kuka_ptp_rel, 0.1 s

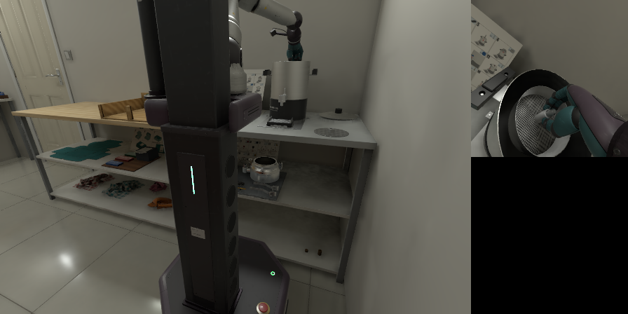R joints -17 47 -54 72 66 49 -49, 707 -105 1045, 3 0 -100, 100 1 3, 11, tips 15 34 124, 23 61 125, 6 59 125, -10 43 56, -22 41 51. Torso joints 663. Base. Camera -594 -298 1044, 86 35 -37, 37 -93 -2

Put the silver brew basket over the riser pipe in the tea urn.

GRIP(0.0)
